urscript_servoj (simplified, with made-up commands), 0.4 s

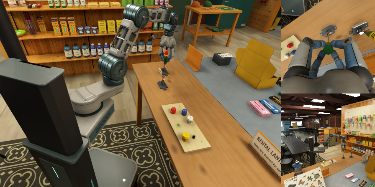R joints 30 -5 29 78 0 73 14, 606 -270 1008, 0 0 -100, 78 -63 0, 27, tips 0 -22 157, 22 0 157, 0 24 157, -24 0 157. Torso joints 590. Base. Camera -453 -452 1505, 76 25 -60, 33 -94 2
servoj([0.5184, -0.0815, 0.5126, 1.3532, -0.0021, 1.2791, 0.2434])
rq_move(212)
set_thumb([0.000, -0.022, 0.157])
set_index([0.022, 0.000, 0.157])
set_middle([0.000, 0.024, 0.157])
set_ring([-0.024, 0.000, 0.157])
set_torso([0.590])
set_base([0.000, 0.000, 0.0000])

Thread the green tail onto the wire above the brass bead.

servoj([0.5178, -0.0809, 0.5879, 1.4800, -0.0012, 1.0764, 0.2426])
rq_move(236)
set_thumb([0.000, -0.018, 0.156])
set_index([0.015, 0.001, 0.153])
set_middle([0.001, 0.017, 0.154])
set_ring([-0.017, 0.001, 0.155])
